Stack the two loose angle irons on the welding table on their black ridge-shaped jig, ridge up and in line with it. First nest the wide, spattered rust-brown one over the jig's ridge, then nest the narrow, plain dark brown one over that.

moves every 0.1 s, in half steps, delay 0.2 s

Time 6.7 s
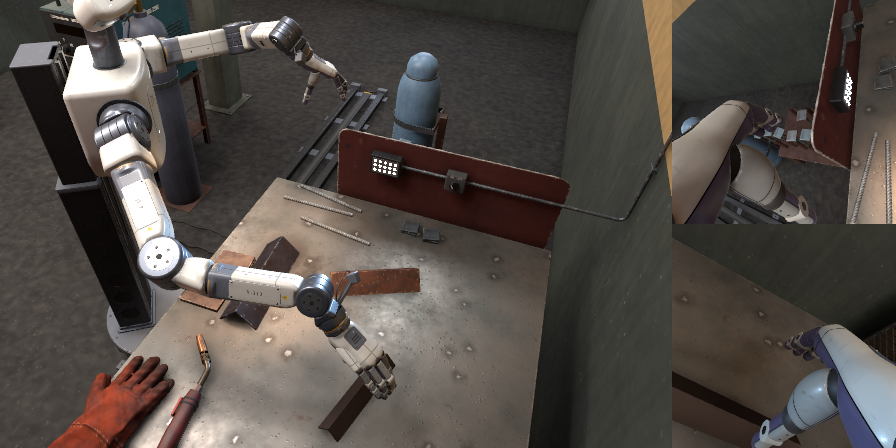C543 R520744394511599496579489440096t515488623i521606624m504606625r487607622l472604602e413694426 L491683585500600500404500473096t515512623i521394624m504394625r487393622l472396602e421662643

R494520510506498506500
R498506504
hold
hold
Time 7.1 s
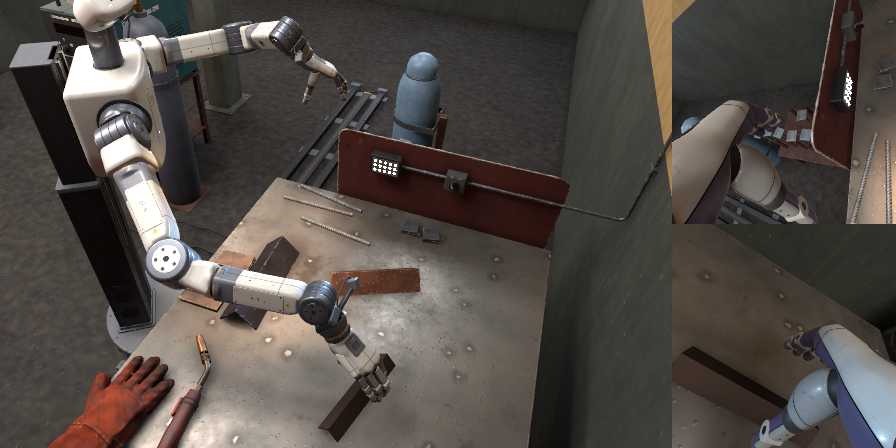C543 R518750397504600502581498441096t515488623i521606624m504606625r487607622l472604602e416698429 L491683585500600500404500473096t515512623i521394624m504394625r487393622l472396602e421662643

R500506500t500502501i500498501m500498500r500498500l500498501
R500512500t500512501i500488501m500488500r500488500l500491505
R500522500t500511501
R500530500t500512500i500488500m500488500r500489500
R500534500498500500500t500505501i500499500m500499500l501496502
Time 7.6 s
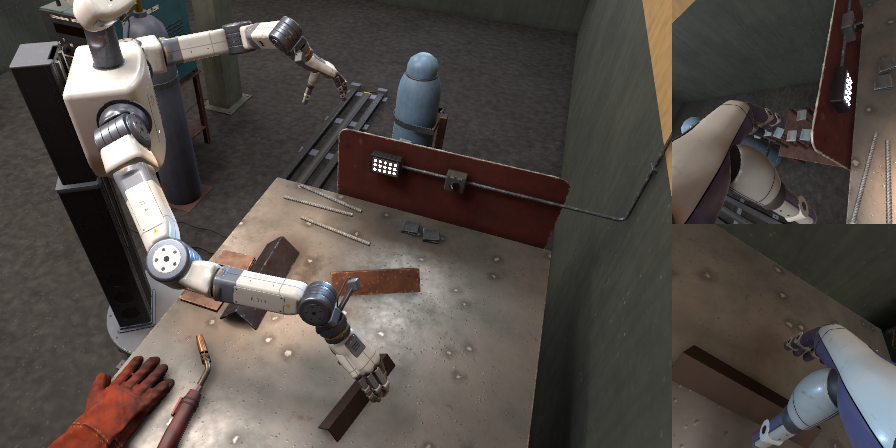C543 R518751397503600502581498441096t515489623i521604625m504605625r488605622l472603603e416698429 L491683585500600500404500473096t515512623i521394624m504394625r487393622l472396602e421662643

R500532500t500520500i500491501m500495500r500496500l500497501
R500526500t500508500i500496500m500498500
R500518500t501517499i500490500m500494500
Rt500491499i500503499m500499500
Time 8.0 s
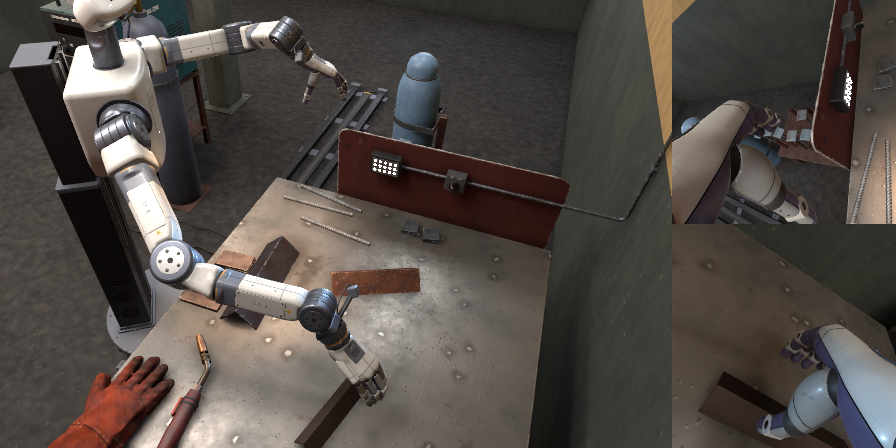C543 R518758397503600501581498441073t515505625i521592626m504594625r488592622l472594608e417701431 L491683585500600500404500473096t515512623i521394624m504394625r487393622l472396602e421662643

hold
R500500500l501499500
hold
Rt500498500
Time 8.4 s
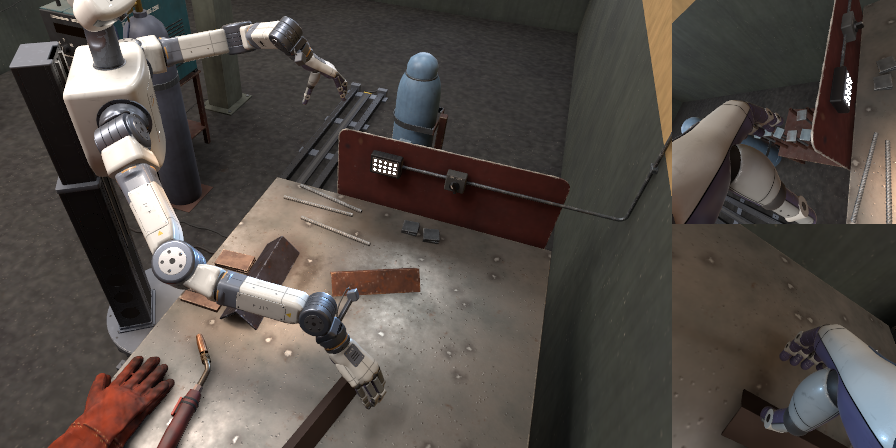C543 R518760397503600501581498441065t515509624i521588625m504590625r488591622l472592608e417702432 L491683585500600500404500473096t515512623i521394624m504394625r487393622l472396602e421662643

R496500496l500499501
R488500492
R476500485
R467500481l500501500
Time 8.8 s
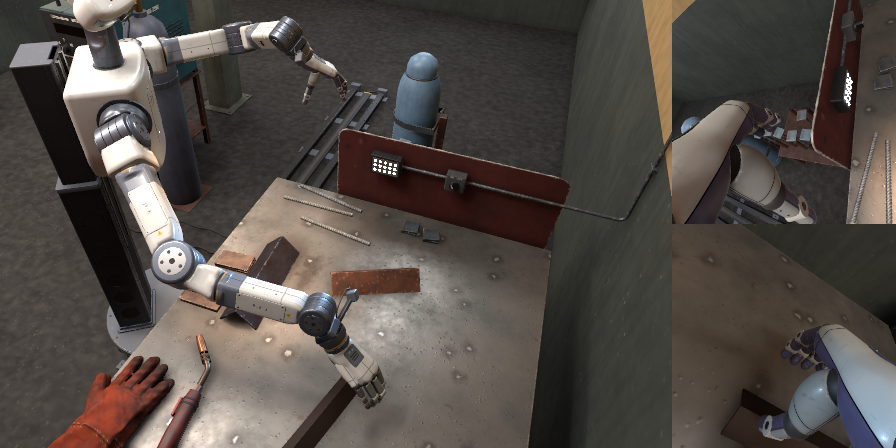C543 R518760397503600501581498441072t515503624i521590625m504590625r488591622l473591608e417702432 L491683585500600500404500473096t515512623i521394624m504394625r487393622l472396602e421662643

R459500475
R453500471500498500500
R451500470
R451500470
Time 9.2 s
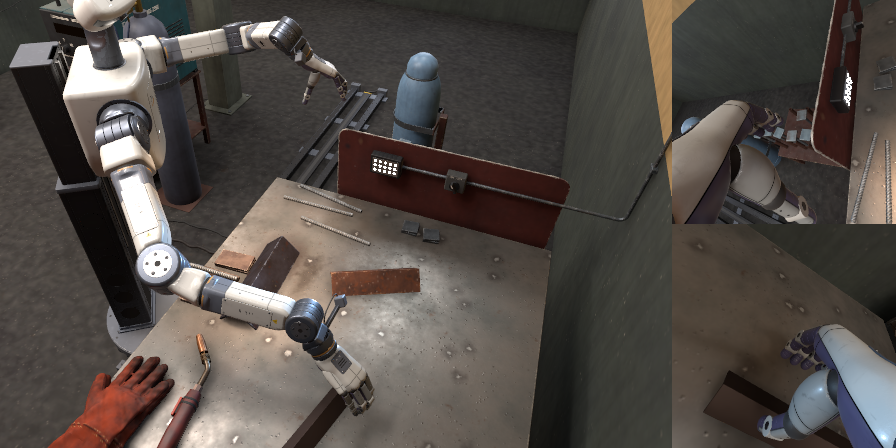C543 R510760392504600501581498441072t515503624i521590625m504590625r488591622l473591609e410700427 L491683585500600500404500473096t515512623i521394624m504394625r487393622l472396602e421662643

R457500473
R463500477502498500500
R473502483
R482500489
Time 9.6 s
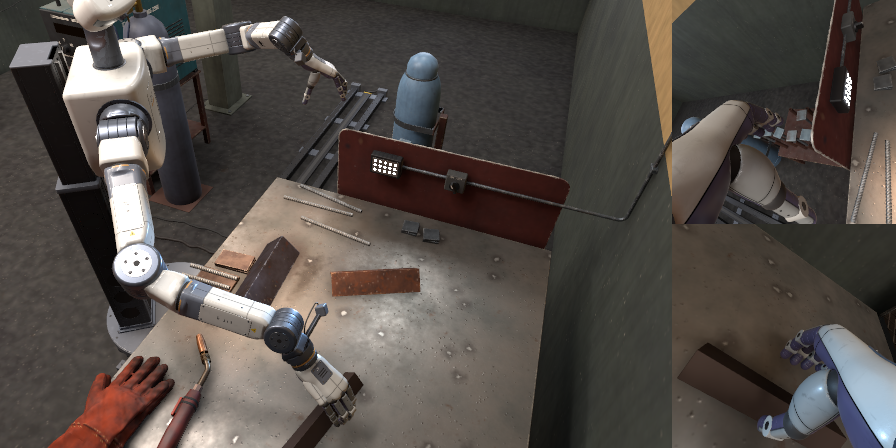C543 R500760386504600501582498442072t515503624i521590625m504590625r488591622l473591609e401696421 L491683585500600500404500473096t515512623i521394624m504394625r487393622l472396602e421662643

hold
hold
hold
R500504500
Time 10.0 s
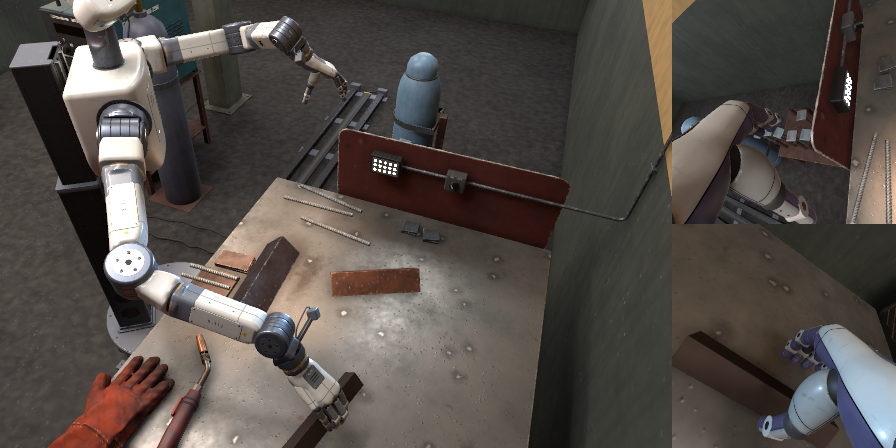C543 R497760384504600502582498443072t515503624i521590625m504590625r488591622l473591609e398693419 L491683585500600500404500473096t515512623i521394624m504394625r487393622l472396602e421662643

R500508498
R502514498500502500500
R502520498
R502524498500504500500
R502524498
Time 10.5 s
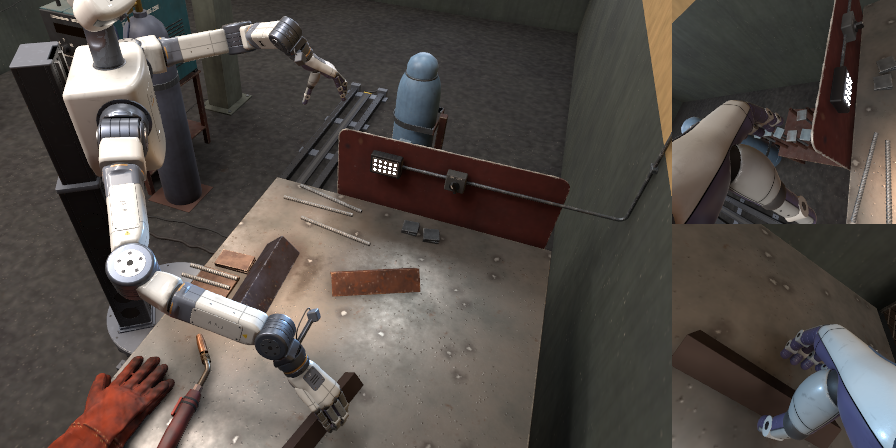C543 R497761384504600502582498443072t515503624i521590625m504590625r488591622l473591609e399695420 L491683585500600500404500473096t515512623i521394624m504394625r487393622l472396602e421662643

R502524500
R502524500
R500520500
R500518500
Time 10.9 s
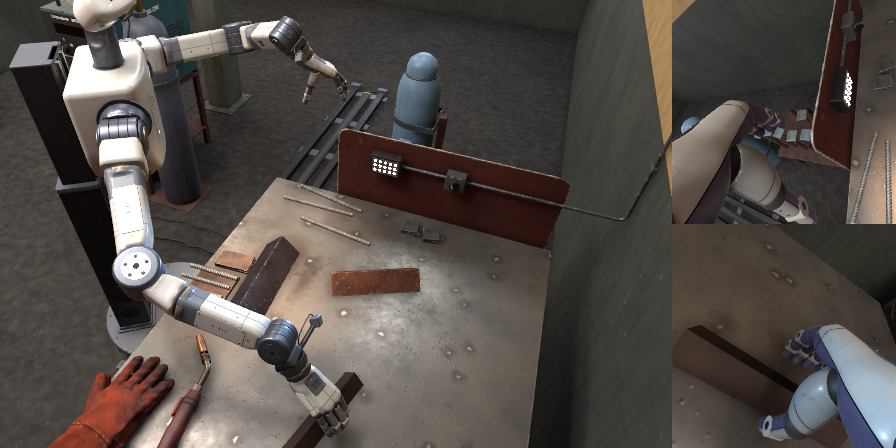C543 R498766384504600502581498441072t515503624i521590625m504590625r488591622l473591609e400698422 L491683585500600500404500473096t515512623i521394624m504394625r487393622l472396602e421662643

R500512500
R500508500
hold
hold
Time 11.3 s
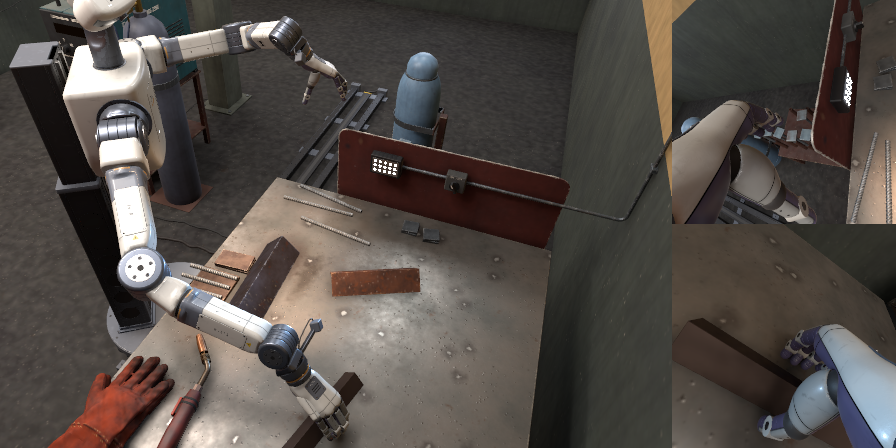C543 R498770384504600502581498441072t515503624i521590625m504590625r488591622l473591609e401700424 L491683585500600500404500473096t515512623i521394624m504394625r487393622l472396602e421662643

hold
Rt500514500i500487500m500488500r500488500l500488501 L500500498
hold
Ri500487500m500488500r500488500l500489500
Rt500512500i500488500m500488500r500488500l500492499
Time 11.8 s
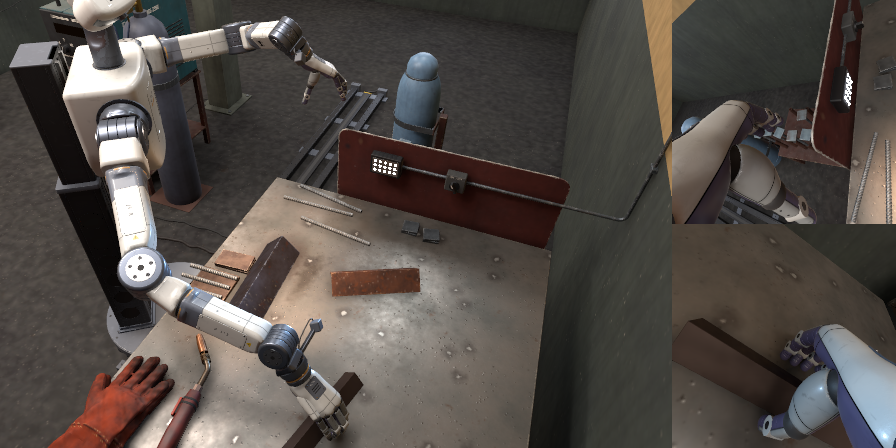C543 R498770384504600502581498441070t515504624i521588625m504589625r488589622l473589609e401701424 L491683585500600500404500473096t515512623i521394624m504394625r487393622l472396602e421662643

Rt500505500i500498500m500499500r500494500l500497500
Rt500506500i500499500
Rt501510499i500497499m500499499r500497500l500497500
Rt501509499
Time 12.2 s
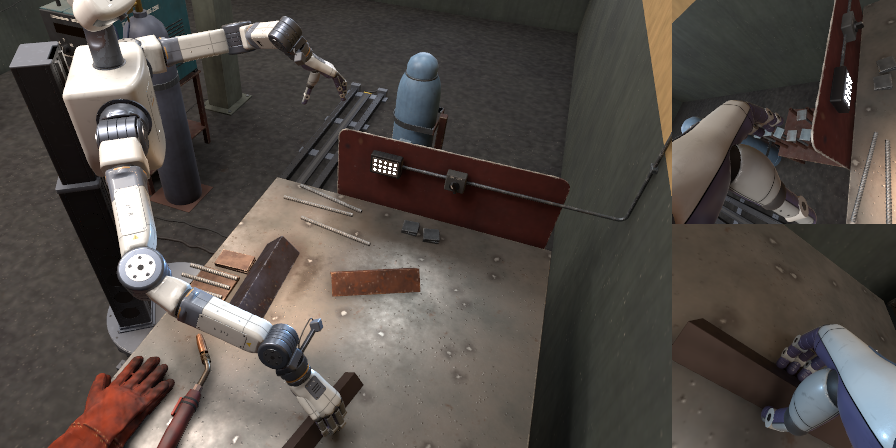C543 R498770384504600502581498441047t515513625i521575626m504576626r488573622l473575609e401700424 L491683585500600500404500473096t515512623i521394624m504394625r487393622l472396602e421662643

hold
R500508500r500498499
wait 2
Rr500499500
R500510500
R500510502
R500510508
R499510518
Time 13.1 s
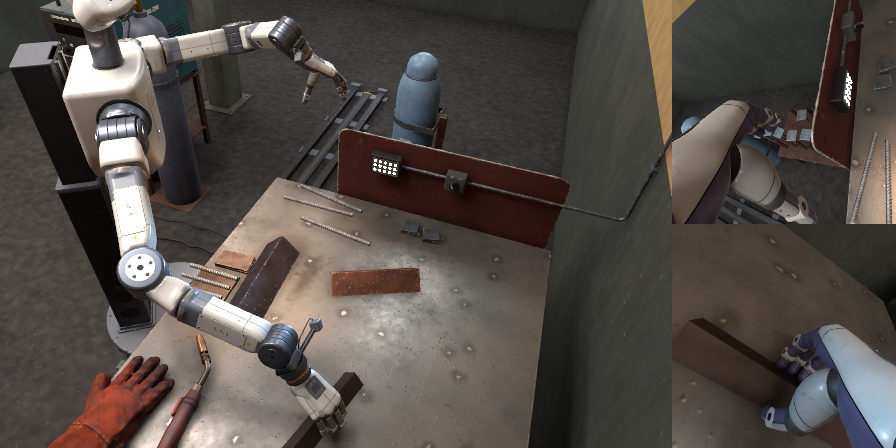C543 R498770384504600502581498441046t515514624i521574625m504575625r487572622l473572609e401701424 L491683585500600500404500473096t515512623i521394624m504394625r487393622l472396602e421662643

R499510528500500500500
R499510540
R498510550
R496510558
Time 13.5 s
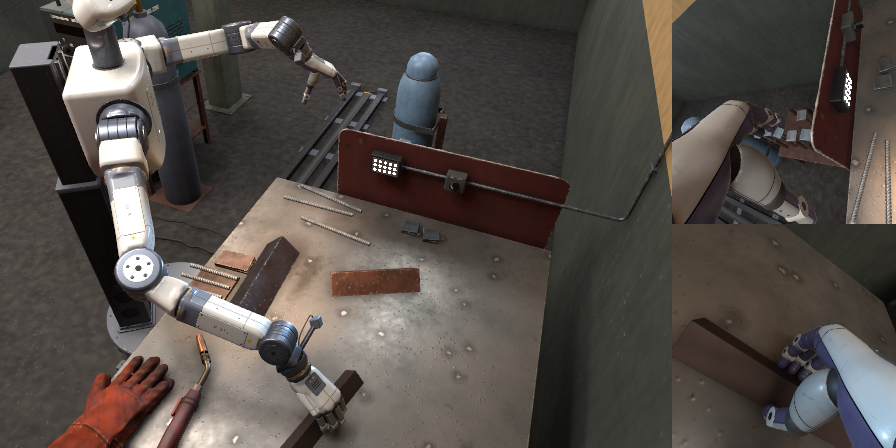C543 R498770386504600501581497441045t514515624i521575625m504576625r487573622l473572609e400700423 L491683585500600500404500473096t515512623i521394624m504394625r487393622l472396602e421662643

R496512566
R496512570e486506500
R496512572e490508502
R496512572e492512504
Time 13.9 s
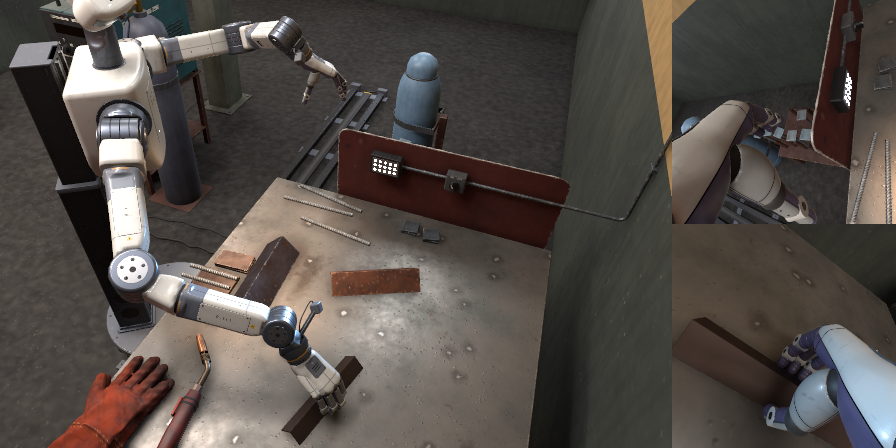C543 R498770397504600501581497441045t514516624i521575625m504576625r487573622l473572609e397701422 L491683585500600500404500473096t515512623i521394624m504394625r487393622l472396602e421662643

R496512572
R496512572
R496512572
R496512572502502500500
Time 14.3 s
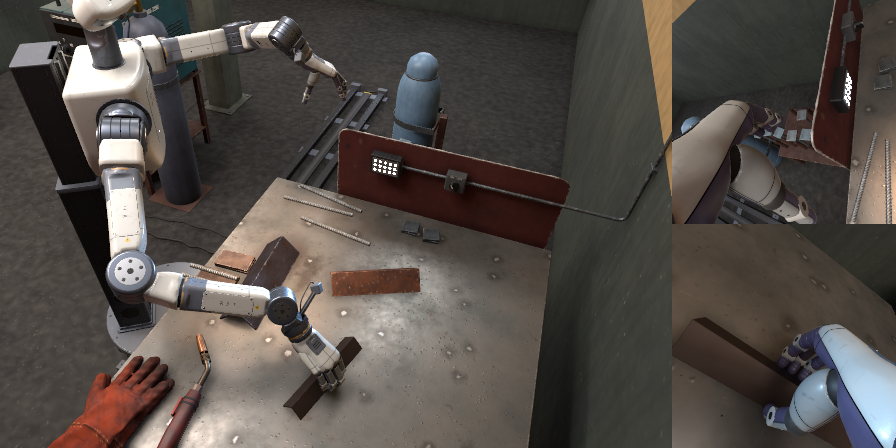C543 R497770410504600501581497441045t514516624i521575625m504576625r487573622l473572609e395702422 L491683585500600500404500473096t515512623i521394624m504394625r487393622l472396602e421662643

R494512566502504500500
R492512562502508502500
R490512556502512502500
R489512548500518500500
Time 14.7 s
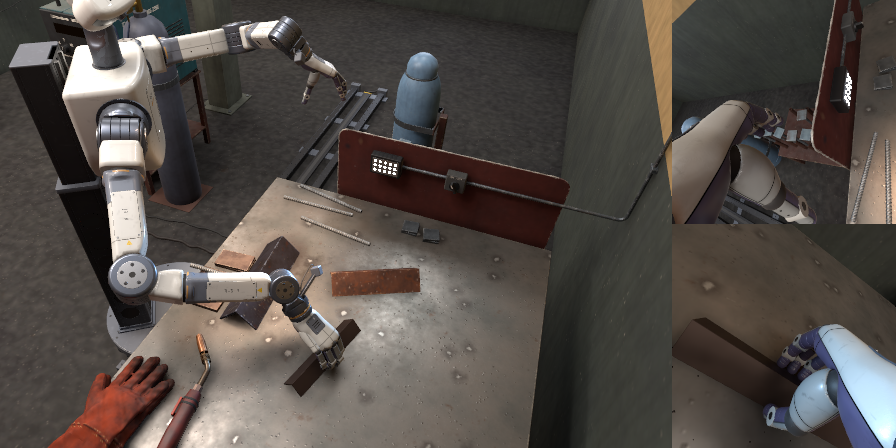C543 R497770425505600501580497440045t514516624i521575625m504576625r487574622l473572609e394707425 L491683585500600500404500473096t515512623i521394624m504394625r487393622l472396602e421662643

R485512542500524500500
R481512533502528502500t503505500i500495500m500497500
R481512527502532502500
R483512519502530502500
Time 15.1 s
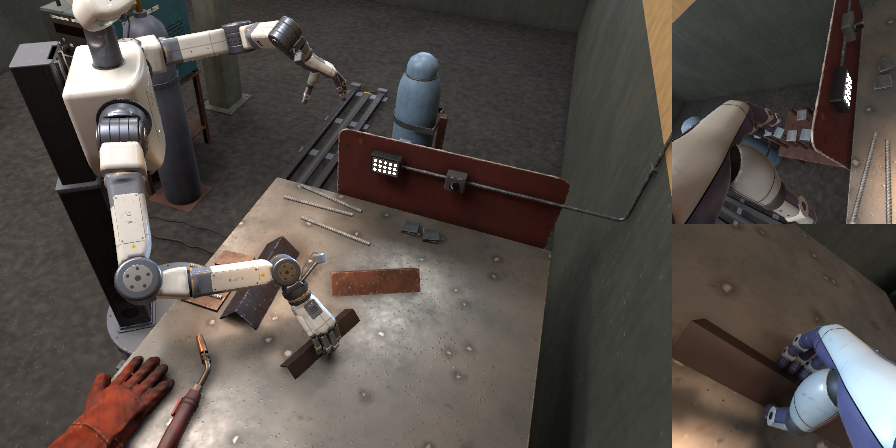C543 R495770434505600500574496432045t514516624i521575625m504576625r487574622l473572609e395713429 L491683585500600500404500473096t515512623i521394624m504394625r487393622l472396602e421662643

R486512516502524500500e506518516
R488514512502518502500
R490514510502514502500
R492512508502510502500
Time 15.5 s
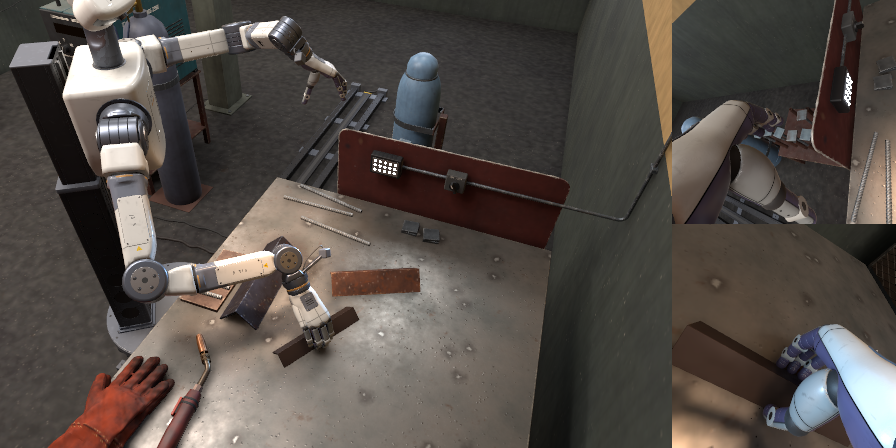C543 R492770439505600500557497418045t514516624i521574625m504576625r488574622l473572609e396717433 L491683585500600500404500473096t515512623i521394624m504394625r487393622l472396602e421662643

Rt504506500i499497499
hold
hold
Rt502503500i500498500m500499500r500498500
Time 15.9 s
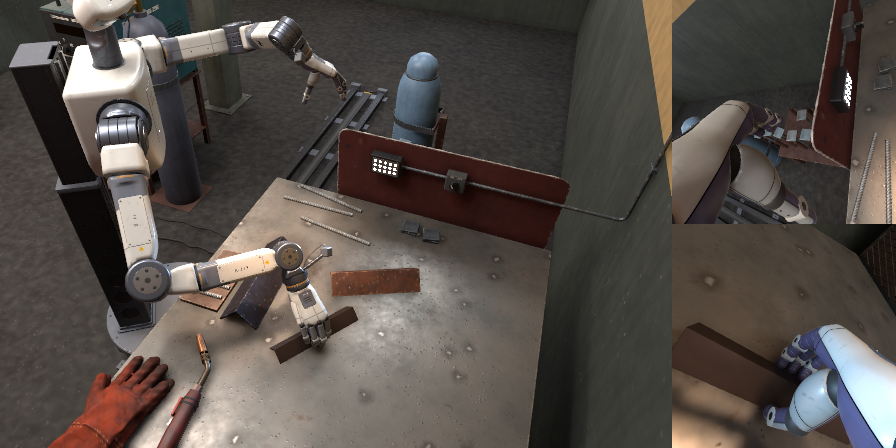C543 R491770440505600499552497415044t514516624i521574625m504576625r488575622l473572609e396719434 L491683585500600500404500473096t515512623i521394624m504394625r487393622l472396602e421662643

Rt500499500i501500500m500499500r500499500
Rt500497500i501502500m500502500r500502500l500502500
Rt500495500i500504500m500504500r500504500l500505500
Rt501489500i500513500m500511500r500509500l500514500
Rt501484500i499518500m500516500r500518499l500518499
Rt501482500i500513500m500512500r500513499
Rt501483499i500504500m500504499r500507500
Rt501488499m500499500
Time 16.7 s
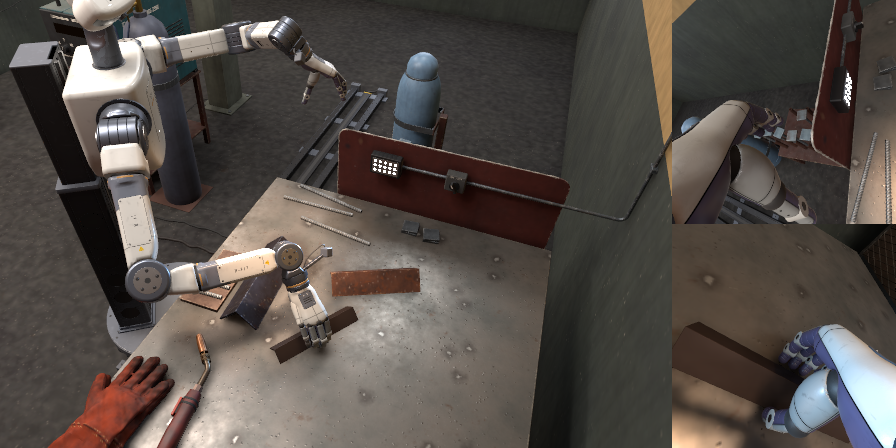C543 R491770440504600500552498414061t514510624i521586625m504587626r488585622l473586610e396719434 L491683585500600500404500473096t515512623i521394624m504394625r487393622l472396602e421662643

Rt501496500i500499500m499500500r500499500
Rt501513501i500496500m500498500
Rt501527501i499490500m500495500
R498508500t502539498i499484500m500491500
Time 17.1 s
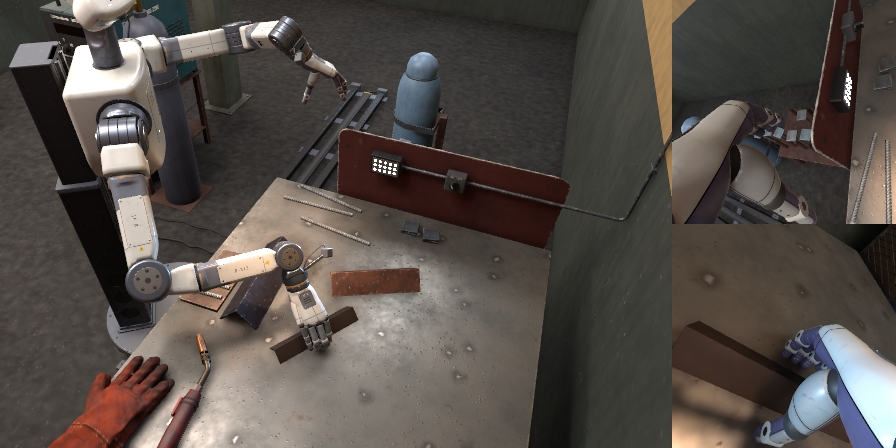C543 R491771440504600500552498414082t515495624i521591625m504592625r488592622l473592608e396719434 L491683585500600500404500473096t515512623i521394624m504394625r487393622l472396602e421662643

Rt502538496i499485499m500491499
R500510496t500492499i501509500m500503500
Rt499480500i501513500
R498504498t499475500i501513500
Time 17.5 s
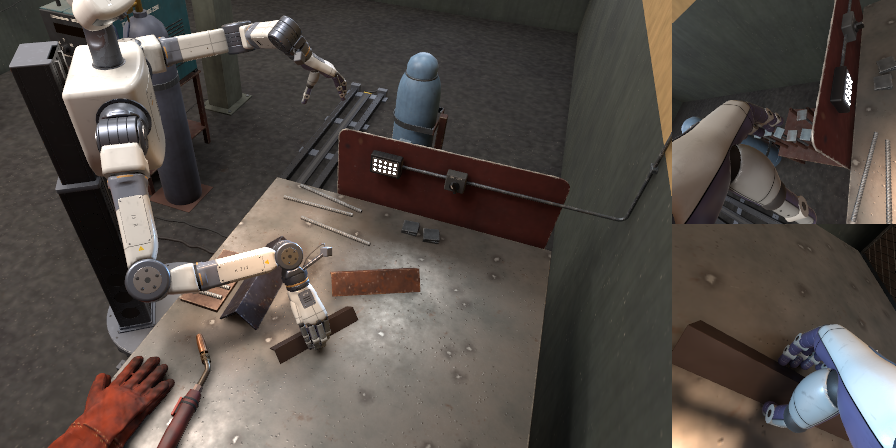C543 R490770441504600501552499414050t516518625i520579625m504586625r488591621l473592608e397719434 L491683585500600500404500473096t515512623i521394624m504394625r487393622l472396602e421662643

R496498500t499480499i500505500
R498484500498498500500t499487498i500499500
R500466500498496500500t500499500
R500454500500494500500t500507501
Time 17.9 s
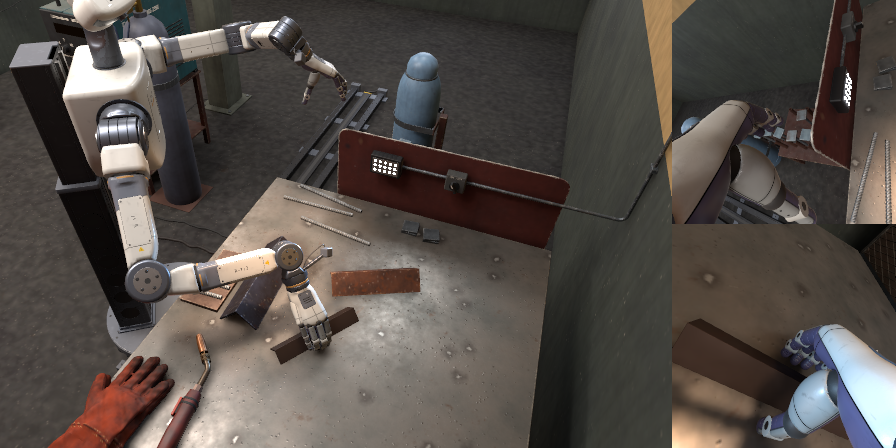C543 R490770440504600501552499414078t515499624i521593626m504590625r488591621l473592608e396719434 L491683585500600500404500473096t515512623i521394624m504394625r487393622l472396602e421662643

R500446500500494500500t500509501
R500440500500494500500
R500440500500492500500
R500440502500492500500e503468478
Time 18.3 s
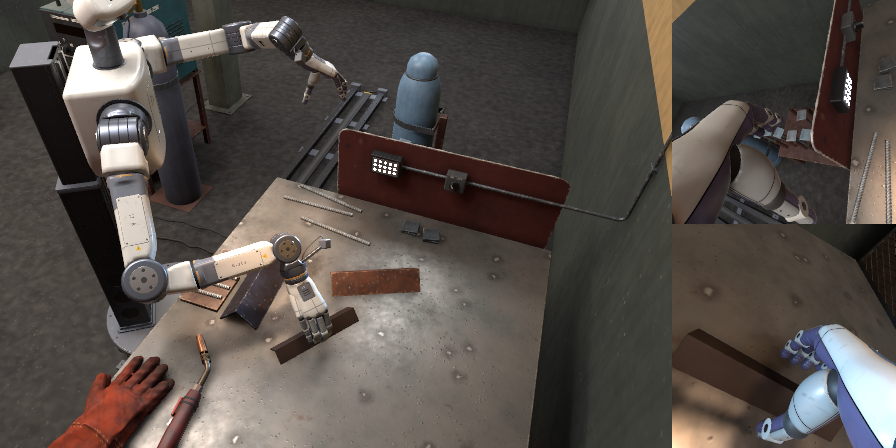C543 R490762440504600500555498416075t515500624i521590626m504591625r488591621l473592608e396715431 L491683585500600500404500473096t515512623i521394624m504394625r487393622l472396602e421662643

R500440502500492500500
R500444500500494500500
R498452500500494502500
R500460500
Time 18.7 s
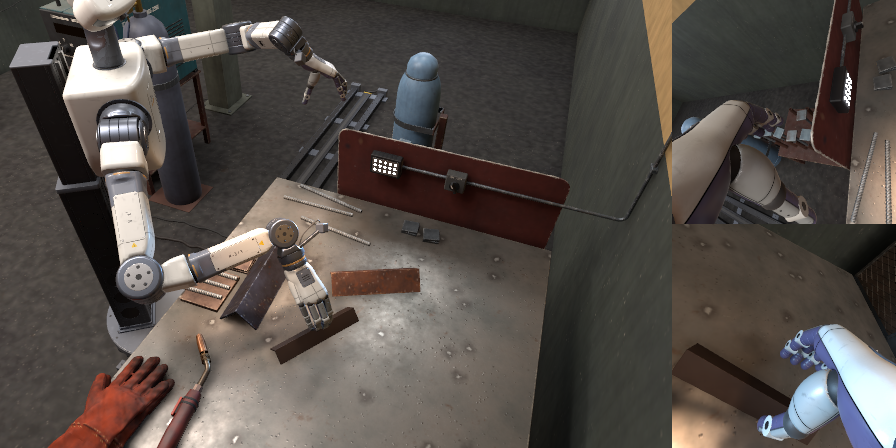C543 R490750440504600500559498419072t515503624i521590626m504591625r488591621l473592608e397709427 L491683585500600500404500473096t515512623i521394624m504394625r487393622l472396602e421662643

R500472500500498500500
R500484500500498500500
hold
hold
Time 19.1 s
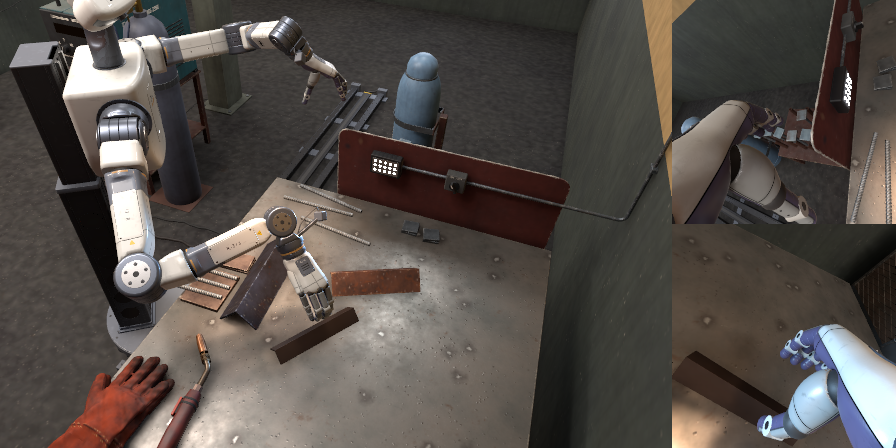C543 R490740440504600500561498421072t515503624i521590626m504591625r488591621l473592608e398706425 L491683585500600500404500473096t515512623i521394624m504394625r487393622l472396602e421662643

hold
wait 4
Rt505503501i500503499
Rt530518500i501514497m500511501r500504500l499501500
Rt552544488i503533488m500531498r499514499l497505498
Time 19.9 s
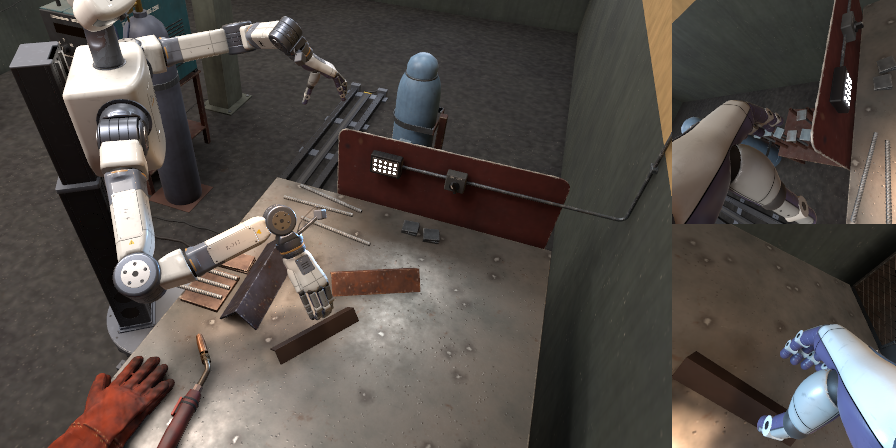C543 R490739440504600500562498422072t515503624i521590626m504591625r488591621l473592608e398705425 L491683585500600500404500473096t515512623i521394624m504394625r487393622l472396602e421662643

Rt552567469i505543478m500545490r497534491l493518490
Rt522577455i504534480m500545481r496541483l490525483
Rt492562459m501532480r496533483l490526479
Rt481537475i501509492m501516488r498518488
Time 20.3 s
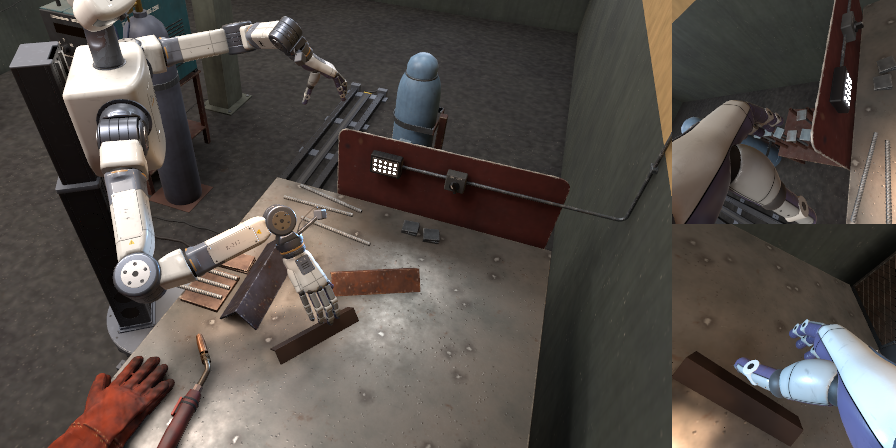C543 R490739440504600500562498422065t566541615i524621615m504620624r487606620l470596606e398705425 L491683585500600500404500473096t515512623i521394624m504394625r487393622l472396602e421662643

Rt487514491i501503497m500504497
Rt495499504i501495505m500479514r500493505l499503497
Rt493489514i502483514m500422518r503445518l502479513
Rt485482517i502478517m501394480r506404492l511436510
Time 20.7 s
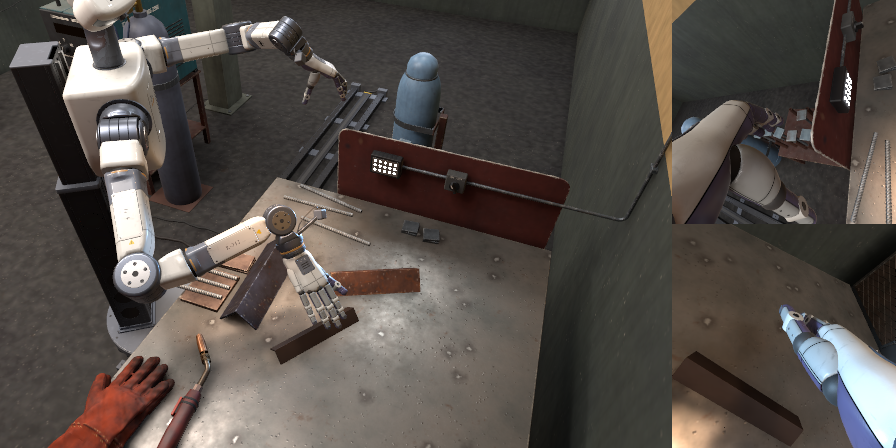C543 R490739440504600500562498422028t559602575i527641600m504650606r483640603l461620589e398705425 L491683585500600500404500473096t515512623i521394624m504394625r487393622l472396602e421662643

Rt478481514i502477514m501416445r506411453l517419478
Rt481486509m501463443r504450443l513442454
Rt489494502i500490504l508479456
Rt496498499m500500491r501500490l503499480
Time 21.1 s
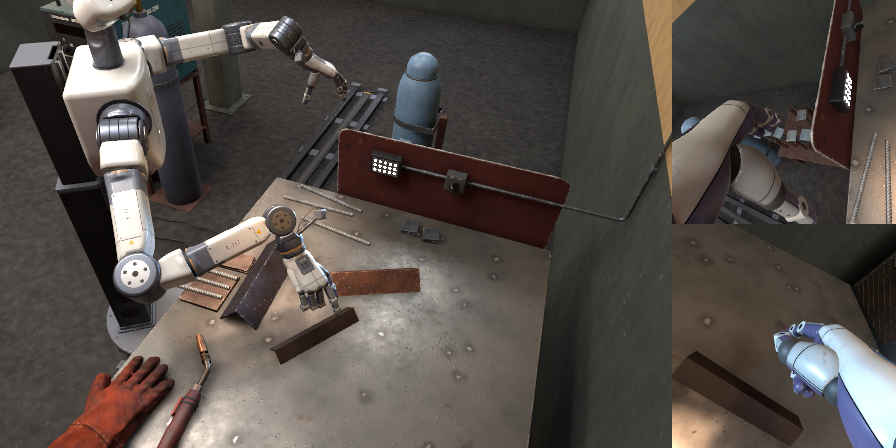C543 R490739440504600500562498422000t540584593i529616619m505540581r489539584l472544588e398705425 L491683585500600500404500473096t515512623i521394624m504394625r487393622l472396602e421662643

Rt499498499m500501497r500501494l501500494
Lt500501500i500498500
Rr500501496l500500499 Lt500507497i500492496m500495498r500498499
Lt498515492i500486492m500487492r500491495l500495497
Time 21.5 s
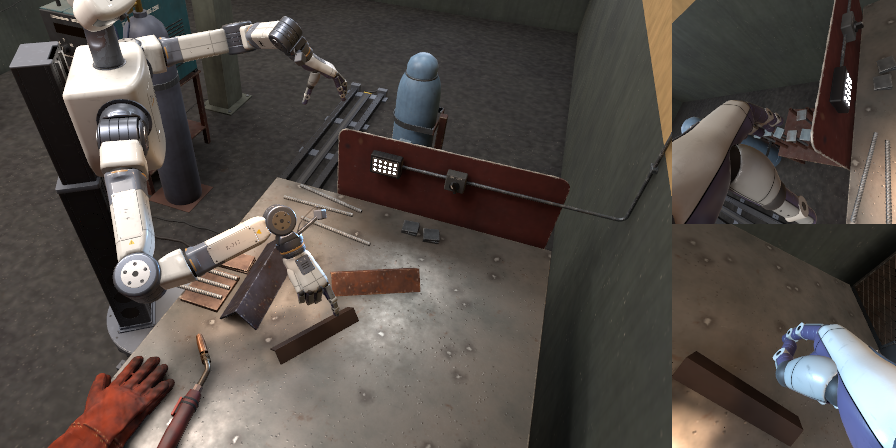C543 R490739440504600500562498422000t533580594i529610621m505540564r490537561l478537555e398705425 L491683585500600500404500473096t515512623i521394624m504394625r487393622l472396602e421662643

Lt500520488i500480487m500484489r500485491l499491494
Lt499518487i500481485m500484488r500484489l498484486
Lt501511490i500488490r500485488l498484484
Li500494493m500492493
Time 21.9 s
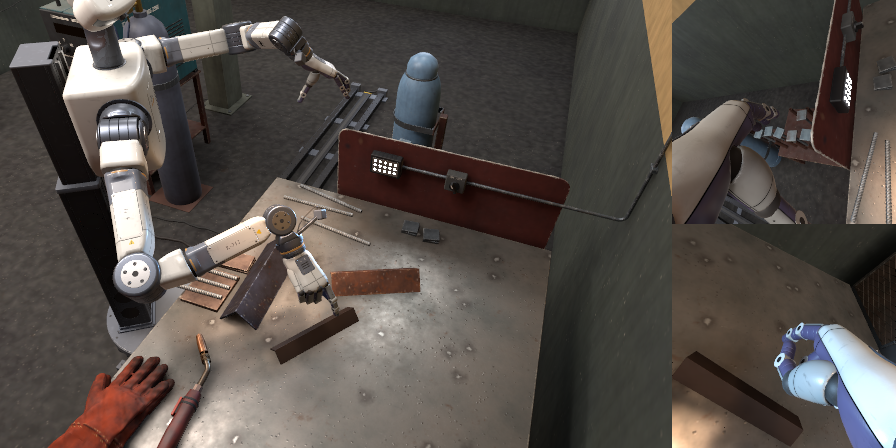C543 R490739440504600500562498422000t533578594i529610621m505541564r490538559l478537555e398705425 L491683585500600500404500473096t514529614i521379617m504380617r487382615l472390599e421662643

Lm500495496r500494494
Lt500500499l499495494
R500500506500498500500 L500500506t500493507i500512510m500511510r500511509l501511510
R500496516500494500500 L498500516500502500500t500488510i500511510m500512510
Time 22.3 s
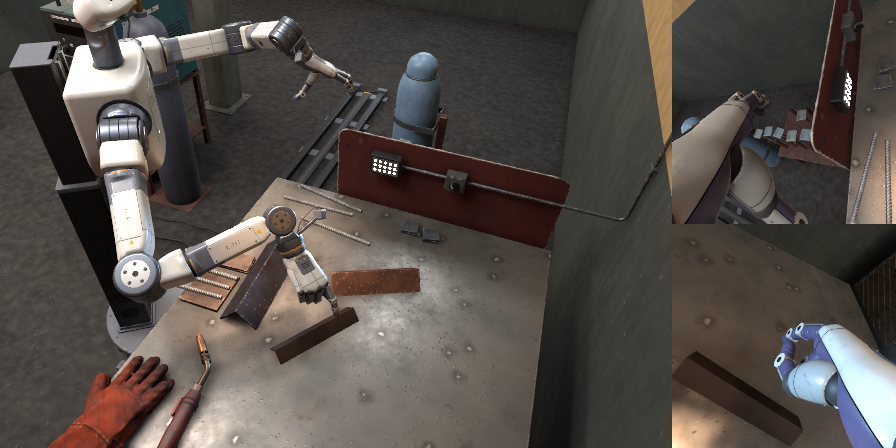C543 R490739440504600500562498422000t533578594i529610621m505541564r490538559l478537555e398705425 L491683585500600500404500473096t515536607i521371608m504371609r487371605l471378588e421662643

R499492534500488500500 L493500534500506500500t500488509i500512510m500513510r500511509l502511510
R496488552500480500500 L488500554500510500500t500490506i500508505l501504503
R496482572500472500500 L486500574500512500500i500506504m500506504r500505503
R495478584500468500500e516496502 L483500588500514500500i500504502m500504502r500505503
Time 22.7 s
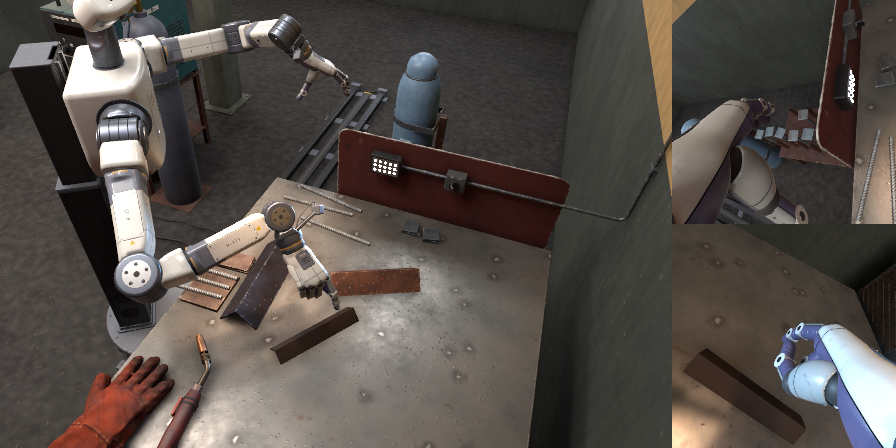C543 R490738445504600500567498426000t533578594i529610621m505541564r490538559l478537555e398705425 L490683590500600500403500476096t515525616i521382618m504383619r487381614l472389597e420663646

R493478592500466500500e522496505 L483500596500514500500t500497501
R493478594502464500500 L483500598500516500500i500506502m500504501
R495478594502464500500 L481500595500516500500t500505497i501500500m500500501
R495478594500464500500 L481500595500516500500t500501499i500501500m500500501e442506556
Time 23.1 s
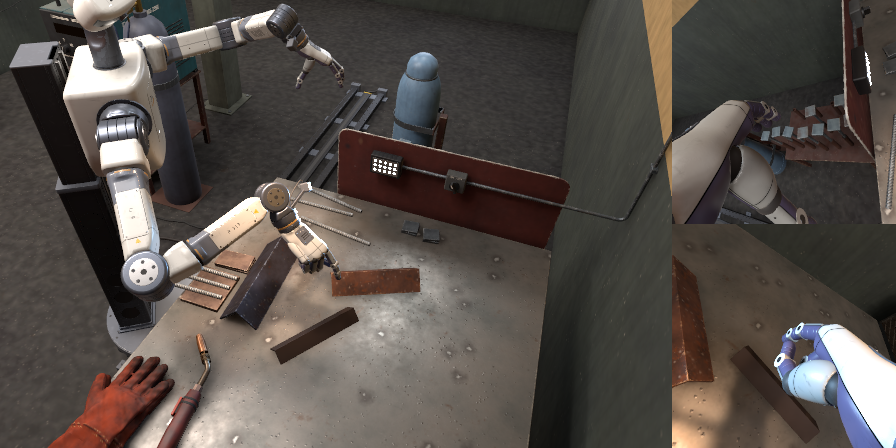C543 R489734463504600501583497444000t533578594i529610621m505541564r490538559l478537555e401705426 L487683608500600500401500486096t515519619i521388621m504387622r488386617l472389597e411666659

R495478594500462500500e537512525 L481500595500516500500t500489503i500504501m500502500e438504552
R493476594500462502500e537510527 L483500598500516500500t500497502i500499499m500499499e441506546
R493478590502466502500e537510531 L483500592500514500500t500497502i500502501m500501500
R496482578502470500500 L484502580498512500500t500491503i500504502m500503501
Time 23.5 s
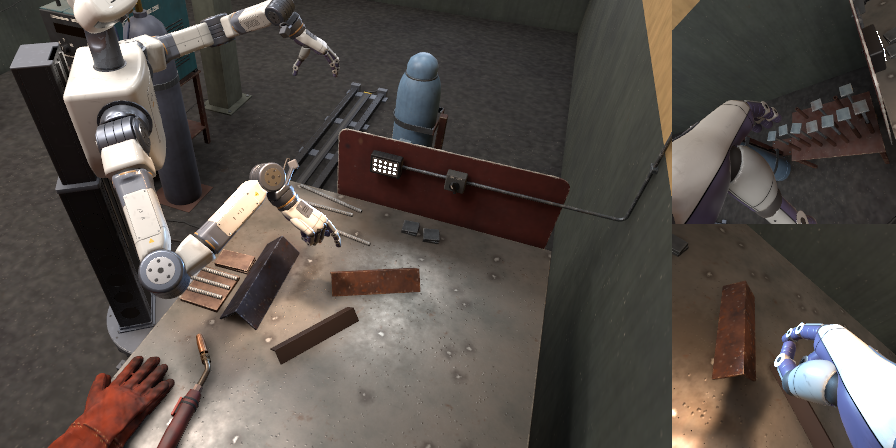C543 R488730480503600501593497464000t533578594i529610621m505541564r490538559l478537555e408708430 L483683626500600500400500496096t515519619i521390621m504388623r487387618l472389597e398668672

R498486558500476500500 L488500560500510500500t500502499i500498499m500499499
R499490540500484500500 L493498542500508500500m500498499
R499494522502492500500 L495500524
R500498510502496500500
